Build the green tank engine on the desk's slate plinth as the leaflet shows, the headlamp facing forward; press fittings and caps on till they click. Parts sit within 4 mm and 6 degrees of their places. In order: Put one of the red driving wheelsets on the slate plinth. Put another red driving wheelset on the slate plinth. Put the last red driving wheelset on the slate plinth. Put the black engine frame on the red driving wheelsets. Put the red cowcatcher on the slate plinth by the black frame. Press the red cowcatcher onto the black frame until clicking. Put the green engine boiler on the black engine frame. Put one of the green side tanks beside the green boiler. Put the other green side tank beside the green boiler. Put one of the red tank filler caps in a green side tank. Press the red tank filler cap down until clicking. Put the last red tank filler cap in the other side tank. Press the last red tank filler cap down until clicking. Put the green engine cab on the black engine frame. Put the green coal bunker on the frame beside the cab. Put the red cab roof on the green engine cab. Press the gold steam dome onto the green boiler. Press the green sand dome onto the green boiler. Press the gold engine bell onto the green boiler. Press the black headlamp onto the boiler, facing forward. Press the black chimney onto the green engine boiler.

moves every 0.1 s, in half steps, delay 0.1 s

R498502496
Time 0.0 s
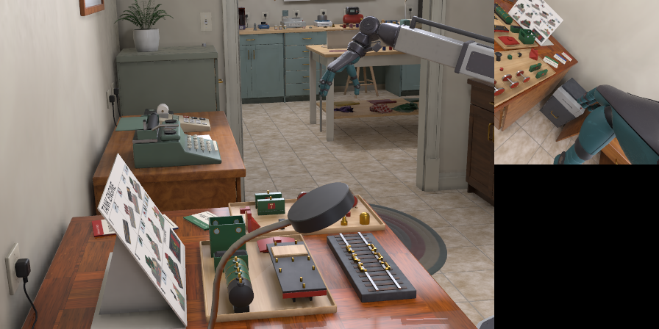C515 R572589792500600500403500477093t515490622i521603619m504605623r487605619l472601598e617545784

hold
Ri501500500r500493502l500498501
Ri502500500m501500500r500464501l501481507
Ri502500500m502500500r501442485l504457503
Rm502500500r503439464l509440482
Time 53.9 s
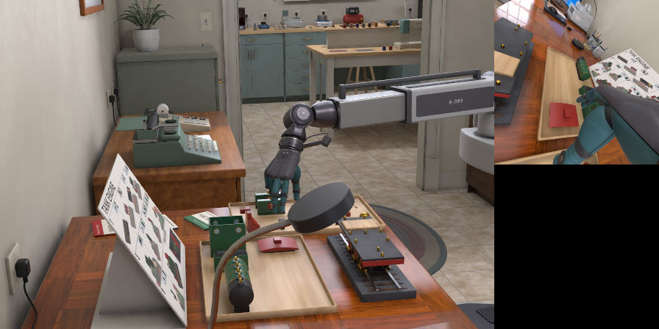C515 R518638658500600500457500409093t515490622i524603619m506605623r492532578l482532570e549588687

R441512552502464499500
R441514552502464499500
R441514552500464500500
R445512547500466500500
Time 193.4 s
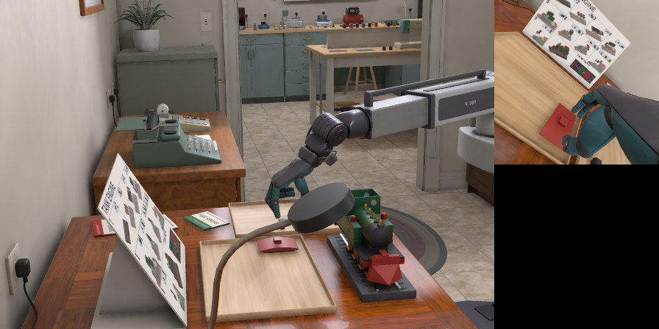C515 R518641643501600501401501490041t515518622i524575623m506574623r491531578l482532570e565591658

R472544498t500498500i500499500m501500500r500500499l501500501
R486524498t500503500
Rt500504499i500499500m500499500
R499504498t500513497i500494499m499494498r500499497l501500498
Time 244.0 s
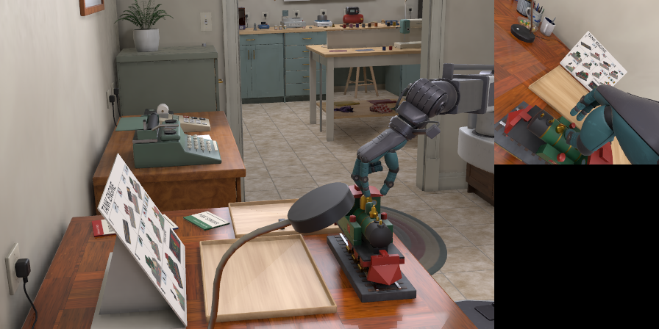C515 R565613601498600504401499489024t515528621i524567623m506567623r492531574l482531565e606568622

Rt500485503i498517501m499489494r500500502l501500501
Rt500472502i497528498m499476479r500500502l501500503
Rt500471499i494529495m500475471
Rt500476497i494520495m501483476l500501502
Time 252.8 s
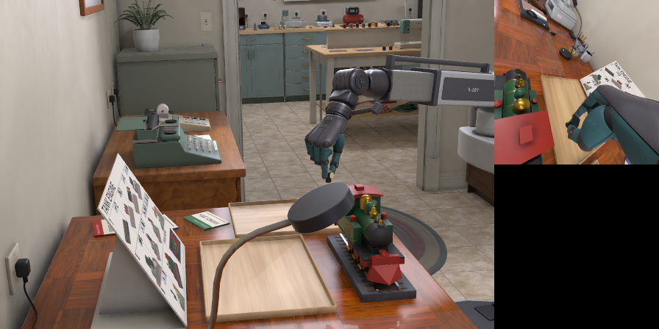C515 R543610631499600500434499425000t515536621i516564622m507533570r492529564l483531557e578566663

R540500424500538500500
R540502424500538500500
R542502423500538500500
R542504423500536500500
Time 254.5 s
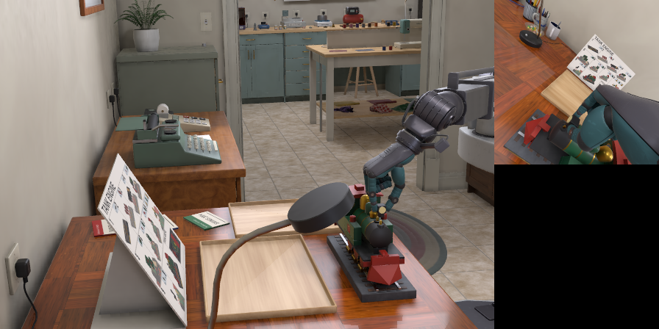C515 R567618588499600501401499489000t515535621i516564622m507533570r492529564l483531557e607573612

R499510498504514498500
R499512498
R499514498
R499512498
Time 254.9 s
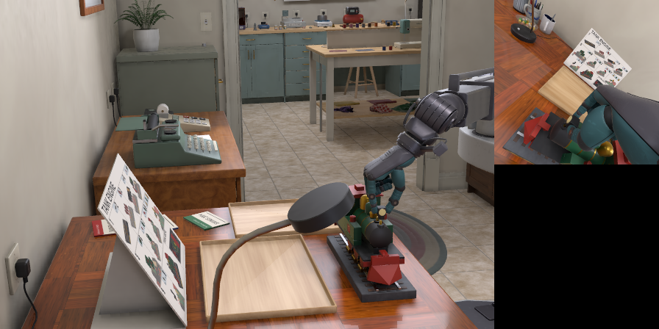C515 R567619589499600503400500496000t515535621i516563622m507533570r492529564l483531557e607573609

R498512496
R498512496
hold
hold
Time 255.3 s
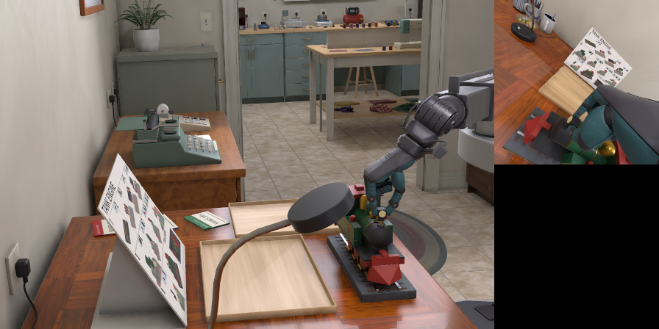C515 R567620589499600503400499496000t515535621i516563622m507533570r492529564l483531557e607575609

R498504496
R498496496
hold
R499500498
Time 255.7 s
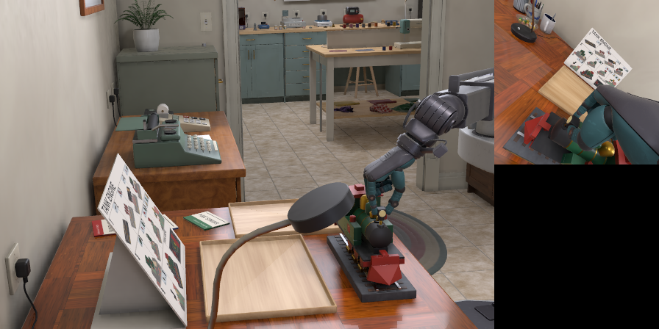C515 R567619588499600503400500496000t515535621i516563622m507533570r492529564l483531557e607574609

hold
hold
R499506498503494501500
R499510498505490502500
R498508496504494503500
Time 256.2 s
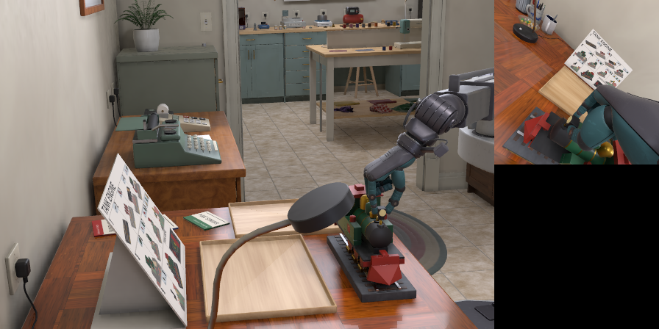C515 R567620589499600504400499493000t515535621i516563622m507533570r492529564l483531557e607574609

R498502496
R499504498
R497508499
R496512497
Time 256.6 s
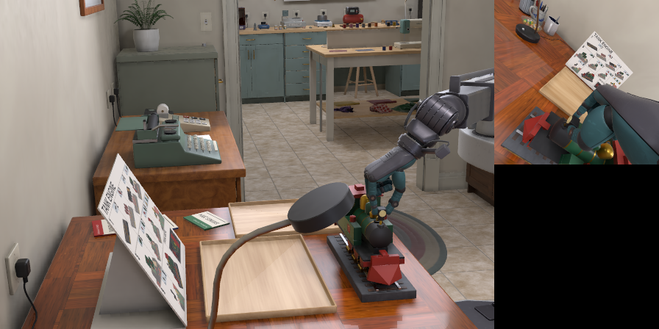C515 R567620589498600505400498491000t515535621i516563622m507533570r492529564l483531557e607574609

R498512496
hold
hold
R499502498
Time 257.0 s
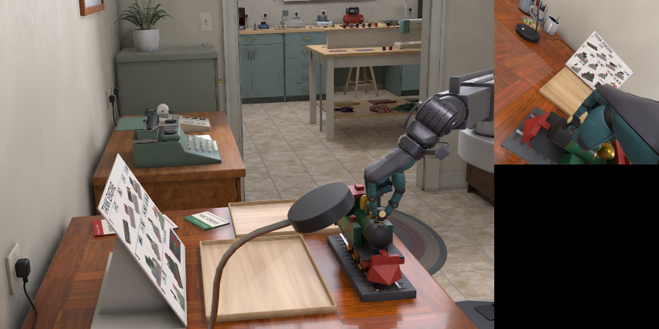C515 R567620589498600505400498491000t514535621i516563622m507533570r492529564l483531557e607575609

R499496498
hold
hold
Rt503511496
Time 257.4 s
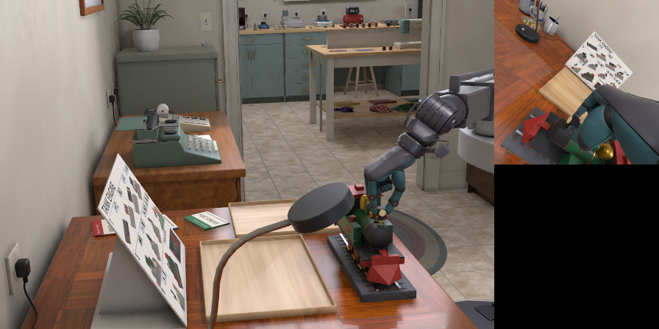C515 R567619589498600505400498491000t515535621i516563622m507533570r492529564l483531557e607574609

hold
hold
R498506496503502501500
R499508494504504503500
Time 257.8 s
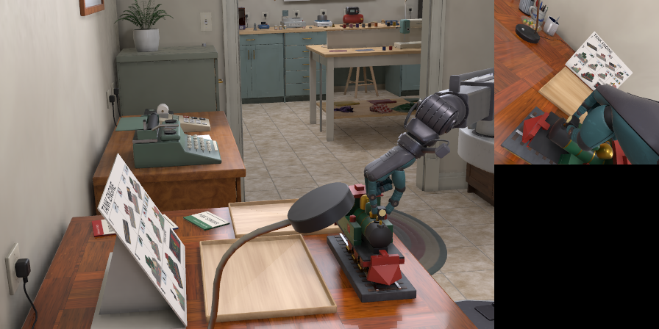C515 R567619589498600505400498491000t516535621i516563622m507533570r492529564l483531557e607574609

R499506494
R498502496
R497504499
R497508499
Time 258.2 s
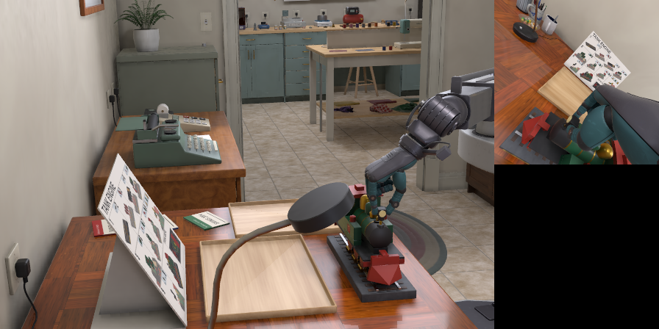C515 R567620588497600506400497493000t516535621i516563622m507533570r492529564l483531557e608575608

R499512498
R498512496t501511496
hold
hold
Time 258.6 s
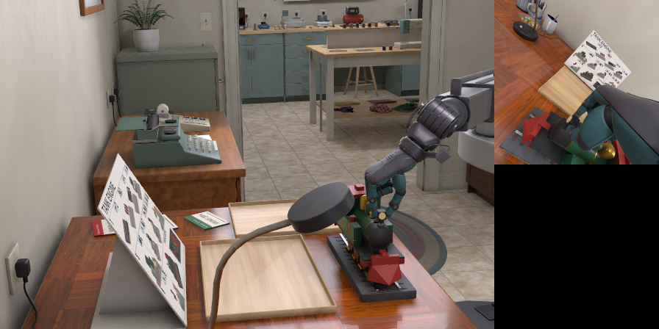C515 R567621588497600506400497493000t516535621i516563622m507533570r492529564l483531557e608576608

R499504498
hold
Rt500515494i502485496m500500501
R499506498t502525488i504474491r500501499l501500502
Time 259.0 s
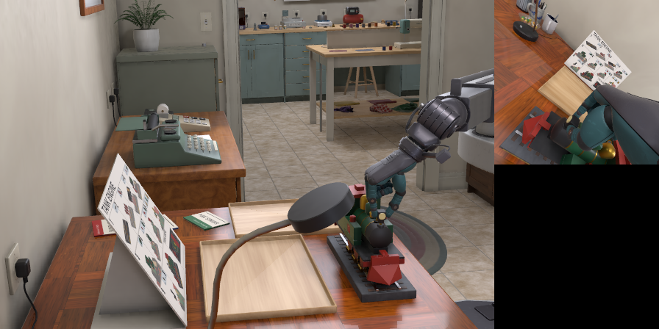C515 R567621588497600506400497493000t516535621i516563622m507533570r492529564l483531557e608576608

R499510498t503528485i505470488l501500501
R498514496t504528486i504469488r500500499
R498514496t507527486i501469487m500500499
R499514498t509527486
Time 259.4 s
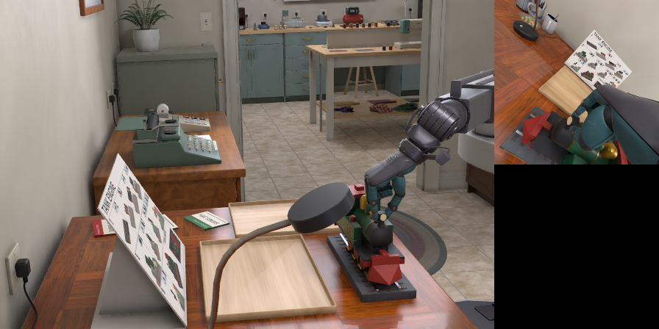C515 R567622588496600506400497493000t511537620i518562622m507533571r492529564l483531557e608577608

R499518498i505470487
R499522498
R497522499
R497522499
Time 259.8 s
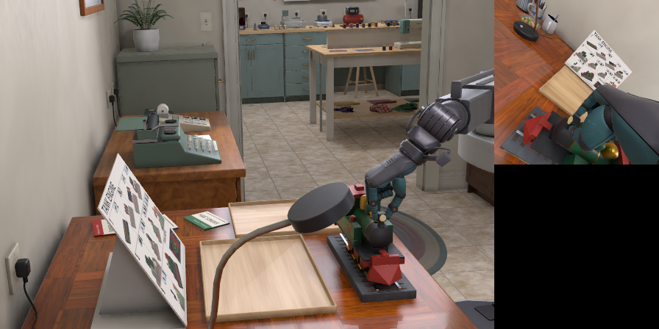C515 R567623588496600506400497493000t513536620i516562622m507533570r492529564l483531557e608577608

hold
Rt507529485i506471488l501500500
hold
R500520500
R500514500
R500508500
R499504498
R499500498
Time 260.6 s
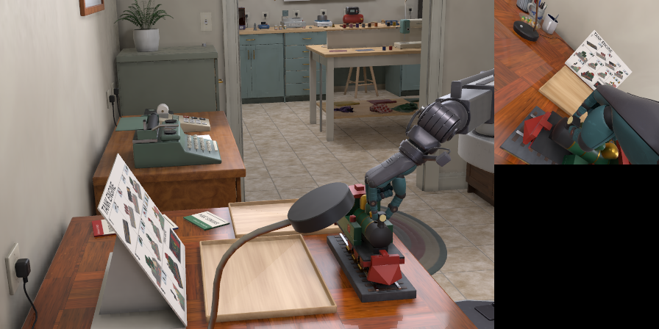C515 R567623588496600506400497493000t512536620i516562622m507533570r492529564l483531556e608577608

hold
hold
R497502499500504500500
R496504497500510500500
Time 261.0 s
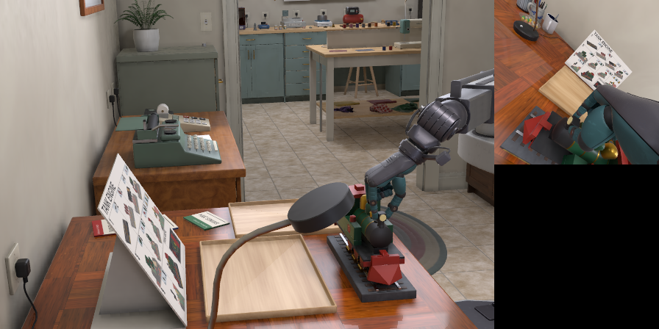C515 R567622588497600506400497493000t512536621i516562622m507533570r492529564l483531556e608577608

R498504496502514499500
R498504496502516499500
R498504496500518500500
R499504498500520500500
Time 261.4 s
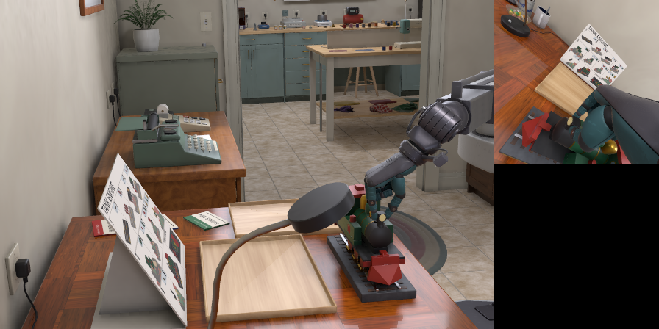C515 R566622588497600507400497504000t511536621i516562622m507533570r492529564l483531556e608577605

R499502498502518499500
R499504498502514499500
R498504496500508500500
Rt511530484
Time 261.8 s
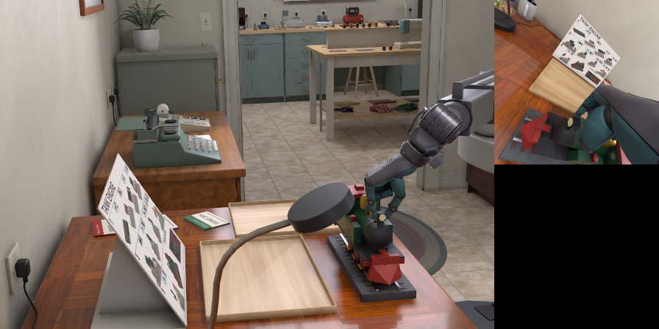C515 R566622588498600507401497515000t509536620i516562622m507533570r492529564l483531556e607577602

hold
hold
R499502498502508499500
R498502496502514499500
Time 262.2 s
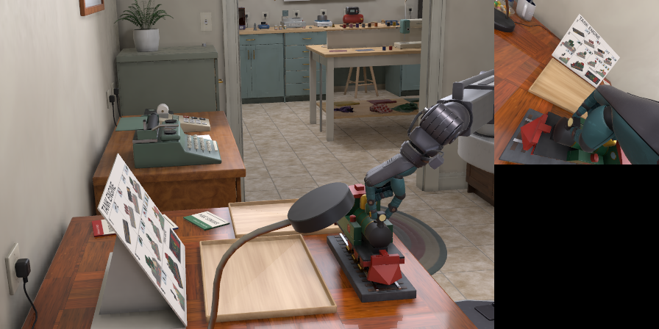C515 R566622588498600507401497516000t509536620i516562622m507533570r492529564l483531556e607577601

R499504494500516500500t513530484i505472489
R498504496500518500500
R498502496502518499500
R498504496501514497500
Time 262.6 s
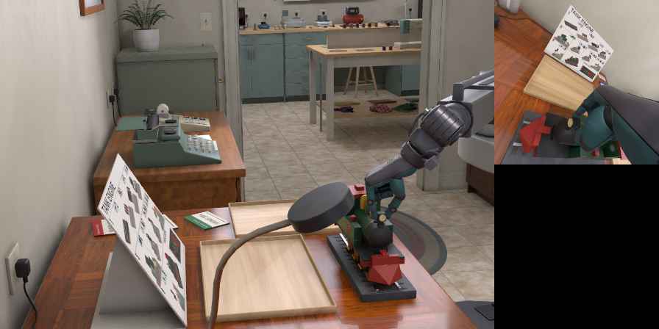C515 R566622588499600507404497528000t508536620i517561622m507533570r492529564l483531556e606577598

R498504496499508498500t515530484
R499502498500504500500
hold
hold
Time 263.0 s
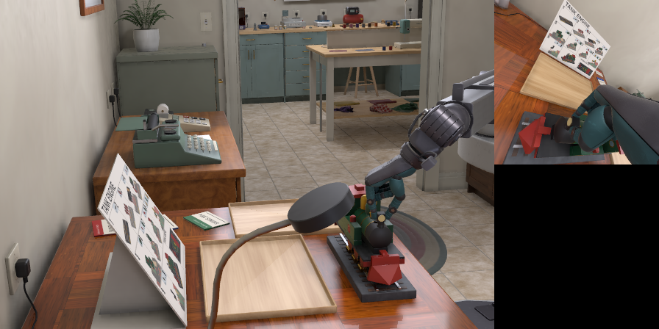C515 R566622587499600507406497533000t512536621i517562622m507533570r492529564l483531556e606577596

hold
R498504496502498499500
R499502498502496499500
R499498498500494500500t506530484
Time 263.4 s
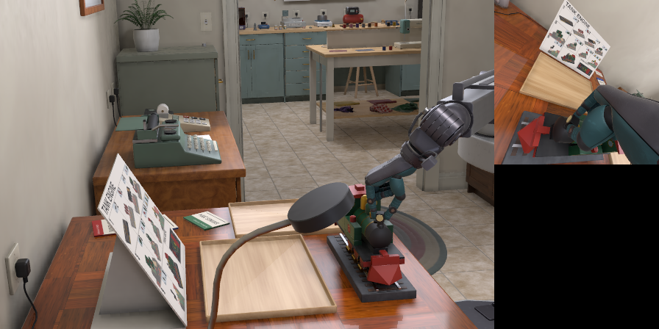C515 R567622588500600508405497532000t517536621i516563622m507533570r492529564l483531556e606577596

R497496499500492500500
R497494499500488500500t504529484
R499492498500486500500
R499492498500484500500
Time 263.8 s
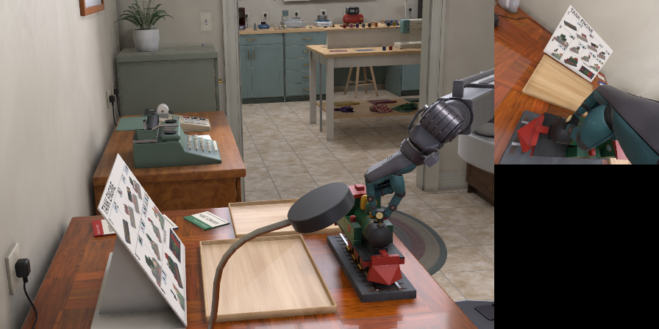C515 R566620588499600508403497525000t518536621i516563622m507533570r492529564l483531556e606575598

R499492498500484500500t503529484i505470488
R499498498500490500500
R499502498500496500500
Rt502529484
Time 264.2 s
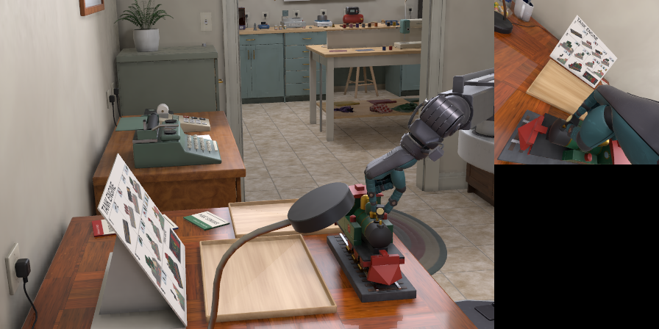C515 R567618588498600507401497516000t518536621i516563622m507533570r492529564l483531556e607573601

hold
R499504498500498500500
R499506498500490500500
R498508501500482500500
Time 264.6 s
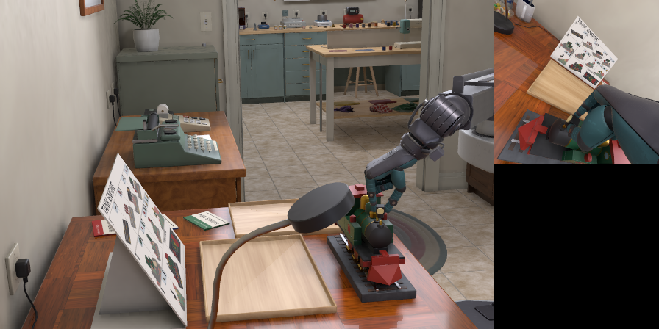C515 R567618588498600507401497515000t516536621i516563622m507533570r492529564l483531556e607573601

R498508501500480500500t502529485
R499508498500482500500
R499510498500488500500
R499510498
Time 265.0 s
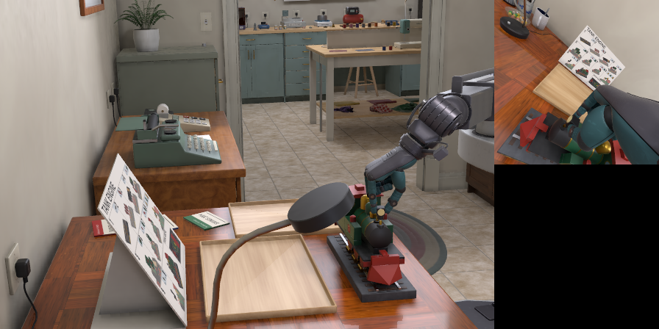C515 R567619588497600507400497501000t515536621i516563622m507533570r492529564l483531556e608574605

R496510497
R496510497
R499510498
R499512498
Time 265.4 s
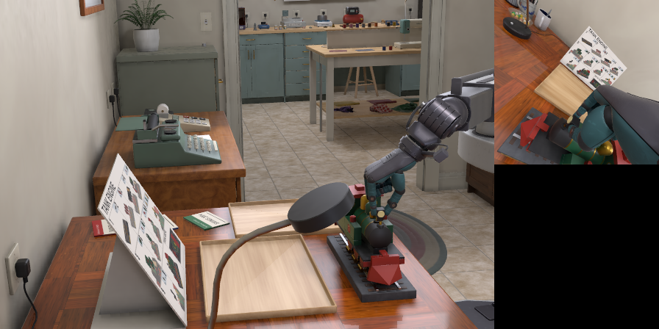C515 R566620588497600507400497500000t514536621i516563622m507533570r492529564l483531556e608575606

hold
Rt504528485i506469487
hold
hold
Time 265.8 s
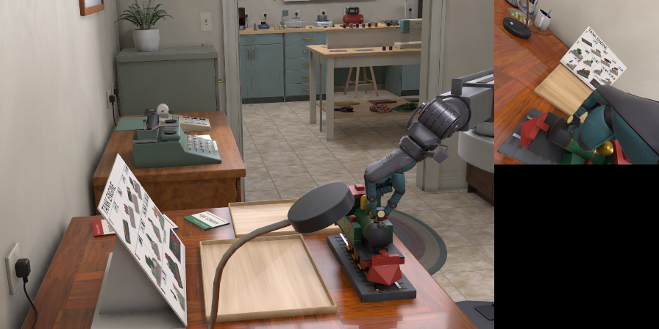C515 R566620588497600507400497500000t513537620i516563622m507533570r492529564l483531556e608575606

R499508498
R498504496
hold
R500506496
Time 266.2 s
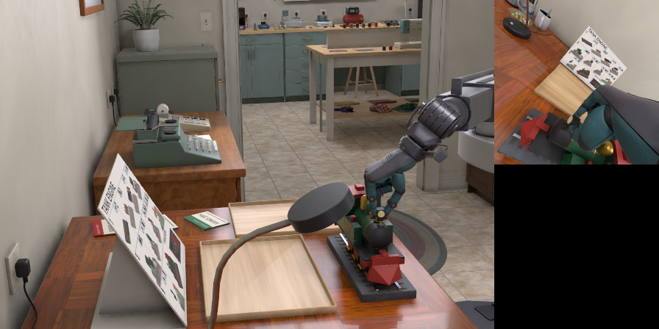C515 R566620588497600507400497500000t513537620i516563622m507533570r492529564l483531556e608575606

hold
R498508496
R498510496
R499512498
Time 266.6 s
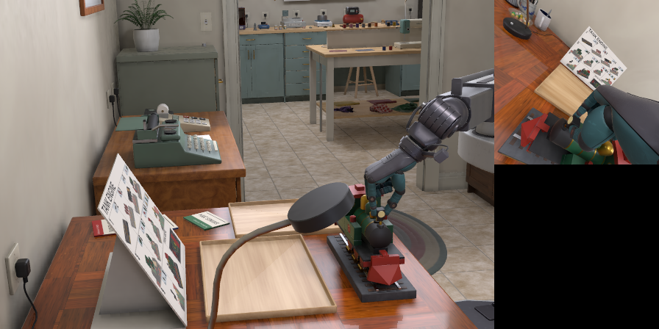C515 R566620588497600507400497500000t512537620i516563622m507533570r492529564l483531556e608575605

hold
hold
hold
R498506496
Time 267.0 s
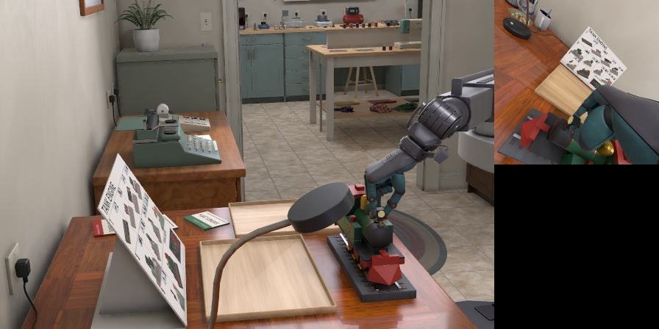C515 R566620588497600507400497500000t512537620i516563622m507533570r492529564l483531556e608576605

R498502496
R500502496
R500500496
hold
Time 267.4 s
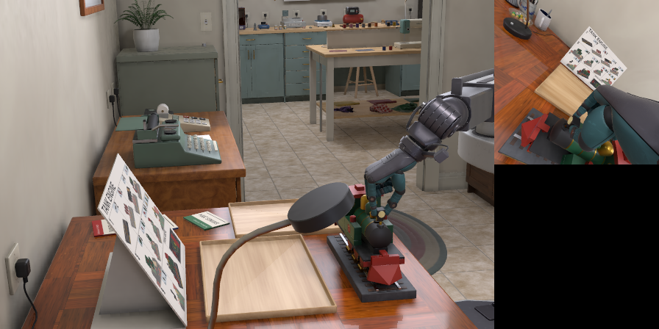C515 R566620588497600507400497500000t512537620i516563622m507533570r492529564l483531556e608575605

hold
hold
R499506498497500504500
R502506499495500507500
R502506499
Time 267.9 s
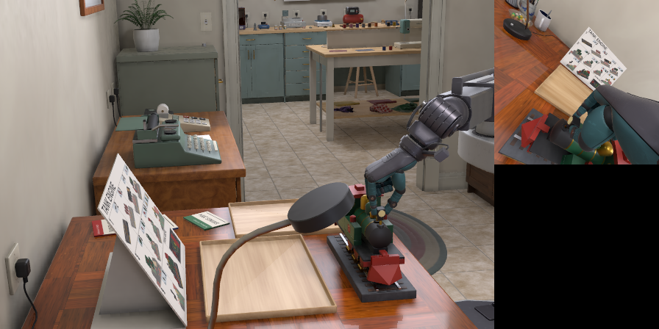C515 R566620588497600507400497500000t512537620i516563622m507533570r492529564l483531556e608575605

R499508498
R498510496
R498510496
hold
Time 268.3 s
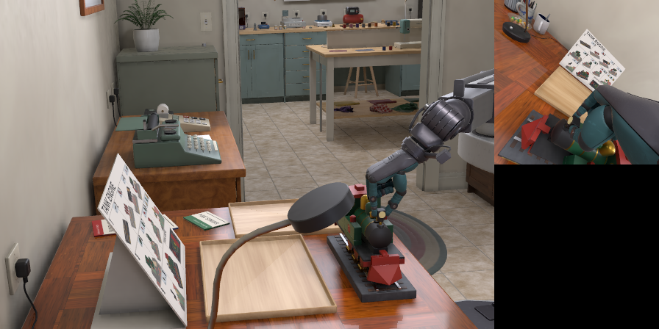C515 R567621588494600504400494500000t512537620i516563622m507533570r492529564l483531556e609576606

R499506498
hold
hold
R499508498
R499510498
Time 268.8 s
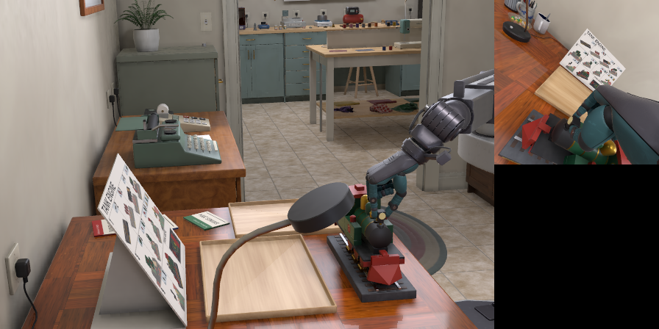C515 R567621588494600504400494500000t512537620i516563622m507533570r492529564l483531556e609577606

R498512496
R498512496
R499510498
hold
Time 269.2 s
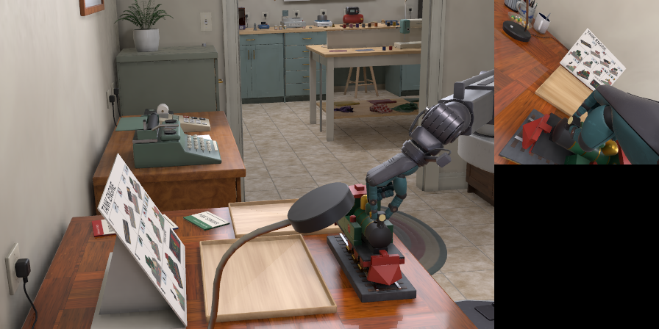C515 R567622588494600504400494500000t511537620i516563622m507533570r492529564l483531556e609578606

hold
R499510498500504500500
R499512498500508500500
R498514496
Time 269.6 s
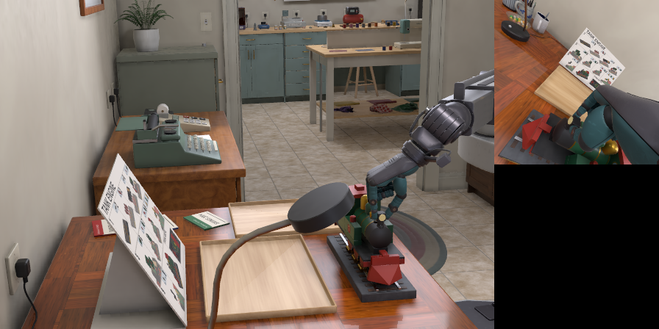C515 R567622588493600504400493502000t511537620i516563622m507533570r492529564l483531556e609578606

R498518496502504499500
R499520498
R499522498
hold
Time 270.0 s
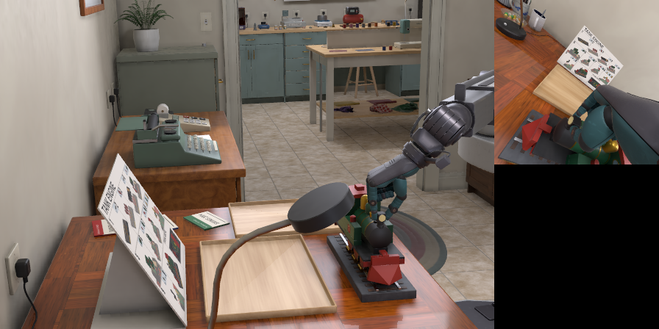C515 R567623588493600505400493505000t511537620i516563622m507533570r492529564l483531556e609579605

hold
R499516498
R499510498
R497506499t508527486
R497502499
R499502498
